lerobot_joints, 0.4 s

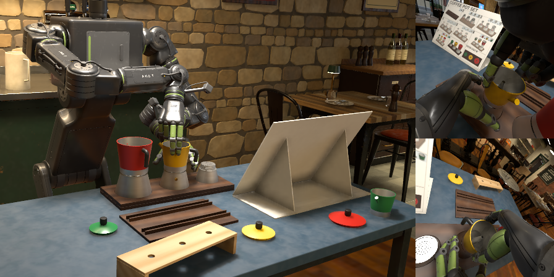R joints 75 2 -87 88 42 -111 116, 491 25 141, 1 -1 -100, 79 -61 1, 75, tips 15 1 125, 24 91 126, 7 91 125, -10 43 57, -22 42 51. L joints 22 26 -63 117 -25 -80 134, 463 42 79, 58 -53 -62, -67 -74 0, 96, tips 16 11 123, 23 -105 124, 6 -105 126, -10 -40 66, -22 -39 60. Torso joints 474. Base. Camera 1705 -847 567, -75 61 -26, 62 78 6
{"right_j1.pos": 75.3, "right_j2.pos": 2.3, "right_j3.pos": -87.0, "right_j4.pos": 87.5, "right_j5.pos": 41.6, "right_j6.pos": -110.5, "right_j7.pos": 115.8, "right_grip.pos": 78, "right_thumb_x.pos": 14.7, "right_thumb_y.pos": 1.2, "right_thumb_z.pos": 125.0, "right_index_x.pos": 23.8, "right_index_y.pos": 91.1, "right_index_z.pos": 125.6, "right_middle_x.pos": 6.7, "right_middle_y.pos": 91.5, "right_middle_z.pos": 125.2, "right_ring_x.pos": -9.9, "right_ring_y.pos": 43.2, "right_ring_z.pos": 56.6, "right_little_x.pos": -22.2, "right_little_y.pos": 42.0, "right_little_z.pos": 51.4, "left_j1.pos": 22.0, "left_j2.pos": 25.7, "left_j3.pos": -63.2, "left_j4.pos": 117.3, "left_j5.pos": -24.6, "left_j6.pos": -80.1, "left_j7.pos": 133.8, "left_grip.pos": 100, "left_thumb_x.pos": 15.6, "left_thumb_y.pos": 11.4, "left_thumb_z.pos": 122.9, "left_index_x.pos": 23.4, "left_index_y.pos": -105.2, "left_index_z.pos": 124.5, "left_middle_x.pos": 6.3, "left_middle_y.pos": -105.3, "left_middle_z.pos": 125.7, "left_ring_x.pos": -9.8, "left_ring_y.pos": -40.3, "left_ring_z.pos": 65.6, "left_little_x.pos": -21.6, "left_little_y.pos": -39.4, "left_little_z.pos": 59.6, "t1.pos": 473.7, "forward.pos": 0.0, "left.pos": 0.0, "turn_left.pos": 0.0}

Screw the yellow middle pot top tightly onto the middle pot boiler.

{"right_j1.pos": 75.3, "right_j2.pos": 2.4, "right_j3.pos": -86.7, "right_j4.pos": 87.5, "right_j5.pos": 41.9, "right_j6.pos": -110.5, "right_j7.pos": 115.7, "right_grip.pos": 63, "right_thumb_x.pos": 15.9, "right_thumb_y.pos": 29.9, "right_thumb_z.pos": 124.1, "right_index_x.pos": 22.0, "right_index_y.pos": 74.1, "right_index_z.pos": 125.6, "right_middle_x.pos": 6.6, "right_middle_y.pos": 75.5, "right_middle_z.pos": 123.3, "right_ring_x.pos": -10.0, "right_ring_y.pos": 43.4, "right_ring_z.pos": 56.5, "right_little_x.pos": -21.9, "right_little_y.pos": 42.0, "right_little_z.pos": 51.4, "left_j1.pos": 22.6, "left_j2.pos": 22.4, "left_j3.pos": -63.2, "left_j4.pos": 108.5, "left_j5.pos": -25.9, "left_j6.pos": -74.8, "left_j7.pos": 135.7, "left_grip.pos": 97, "left_thumb_x.pos": 14.6, "left_thumb_y.pos": 2.4, "left_thumb_z.pos": 124.9, "left_index_x.pos": 23.4, "left_index_y.pos": -98.2, "left_index_z.pos": 125.5, "left_middle_x.pos": 6.3, "left_middle_y.pos": -100.3, "left_middle_z.pos": 125.7, "left_ring_x.pos": -9.8, "left_ring_y.pos": -40.3, "left_ring_z.pos": 65.7, "left_little_x.pos": -21.4, "left_little_y.pos": -39.2, "left_little_z.pos": 59.1, "t1.pos": 473.7, "forward.pos": -0.1, "left.pos": 0.0, "turn_left.pos": 0.0}
